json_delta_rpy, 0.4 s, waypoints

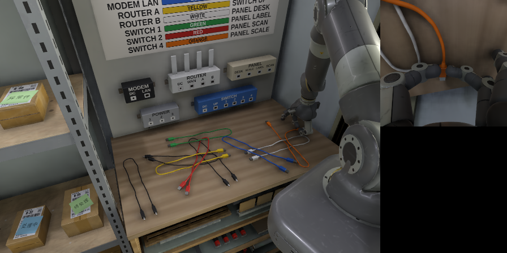R 470 -488 8, 8 -15 -99, 91 -39 13, 7, tips 0 -17 158, 30 98 175, 0 14 159, -30 99 174. Base. Camera 2 438 711, 68 -44 -59, -56 -82 -4

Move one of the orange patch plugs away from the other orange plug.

{"arm": {"position": {"x": 0.6, "y": 0.0, "z": -0.4}, "rotation": {"roll": 0.0, "pitch": 0.3, "yaw": 0.0}, "grip": 0.16, "thumb": {"thumb_x": 0.0, "thumb_y": -7.6, "thumb_z": -0.2}, "index": {"index_x": 0.0, "index_y": 23.2, "index_z": -14.4}, "middle": {"middle_x": 0.0, "middle_y": 9.5, "middle_z": 0.9}, "ring": {"ring_x": 0.0, "ring_y": 26.1, "ring_z": -17.1}}, "base": {"forward": 0.2, "left": 0.0, "turn_left": 0.0}}
